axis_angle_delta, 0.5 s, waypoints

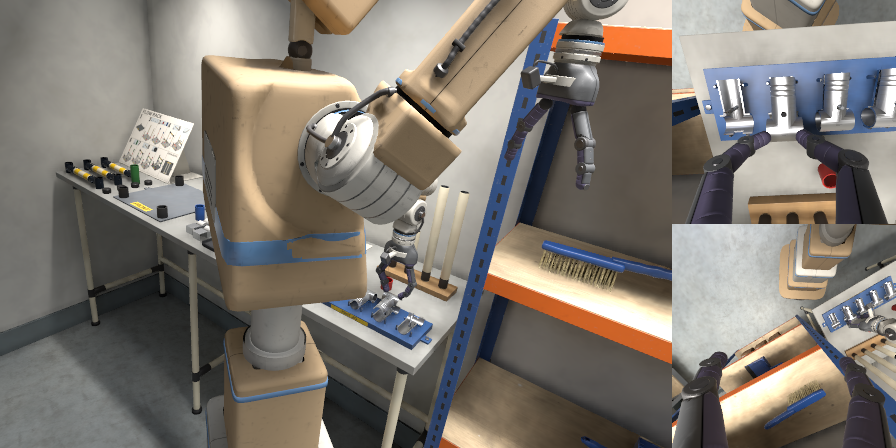R 364 -189 532, 0 0 -100, 0 100 0, 126, tips 0 -74 146, 0 74 147. L 364 166 82, 0 0 -100, -53 85 0, 28, tips 0 22 146, 0 -23 146. Base. Camera -172 -676 670, 35 85 -39, 94 -34 10

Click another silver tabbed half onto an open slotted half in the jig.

right position: 0.0 0.0 0.0
left position: 0.0 -0.2 -0.6; rotation: 0.00 0.03 -1.00 0.8; gripper: 1.3; thumb: 0.0 -1.5 -0.5; index: 0.0 2.2 -0.8
